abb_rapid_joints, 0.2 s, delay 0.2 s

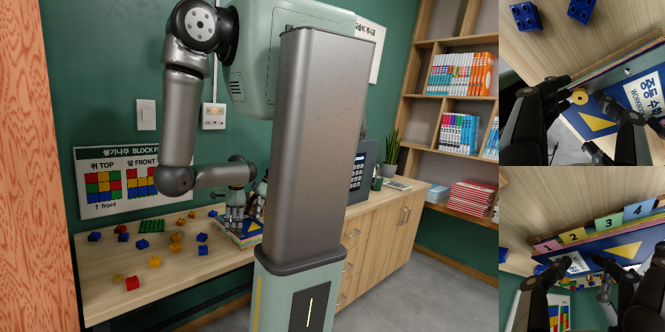R joints 25 45 -73 101 -42 -18 -61, 322 -75 58, -3 52 -85, -100 4 6, 31, tips 0 -25 145, 23 103 129, 0 24 147, -23 103 129. L joints -2 12 -67 102 70 -96 153, 243 31 63, -6 2 -100, 91 -41 -6, 36, tips 0 28 145, 23 -25 146, 0 -26 146, -23 -26 147. Torso joints 916. Base. Camera -562 388 534, 86 -43 -26, -43 -90 7
T_ROB_R: MoveAbsJ [25.0,44.8,-73.0,100.7,-41.8,-18.2,-61.0], vmax, fine, tool0;
T_ROB_R: g_MoveTo 30.9;
T_ROB_R: Set_thumb [0.0,-25.0,145.2];
T_ROB_R: Set_index [23.0,102.8,128.8];
T_ROB_R: Set_middle [0.0,23.6,146.8];
T_ROB_R: Set_ring [-23.0,102.8,128.9];
T_ROB_L: MoveAbsJ [-2.4,12.4,-67.0,102.1,70.1,-95.5,152.8], vmax, fine, tool0;
T_ROB_L: g_MoveTo 36.0;
T_ROB_L: Set_thumb [0.0,28.0,145.5];
T_ROB_L: Set_index [23.0,-25.2,146.3];
T_ROB_L: Set_middle [0.0,-25.6,146.4];
T_ROB_L: Set_ring [-23.0,-25.7,146.9];
Set_torso [916.1];
Set_base [0.0,0.0,0.0];

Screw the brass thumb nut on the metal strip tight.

T_ROB_R: MoveAbsJ [25.2,44.4,-73.1,99.8,-42.4,-17.9,-60.8], vmax, fine, tool0;
T_ROB_R: g_MoveTo 33.8;
T_ROB_R: Set_thumb [0.0,-28.1,146.6];
T_ROB_R: Set_index [23.0,102.5,129.3];
T_ROB_R: Set_middle [0.0,23.5,146.9];
T_ROB_L: MoveAbsJ [-3.5,11.6,-65.1,102.0,73.6,-95.3,167.6], vmax, fine, tool0;
T_ROB_L: g_MoveTo 35.3;
T_ROB_L: Set_thumb [0.0,27.1,145.3];
T_ROB_L: Set_index [23.0,-24.9,146.4];
T_ROB_L: Set_middle [0.0,-25.7,146.3];
T_ROB_L: Set_ring [-23.0,-26.0,146.1];
Set_torso [915.0];
Set_base [-0.1,-0.2,0.0];
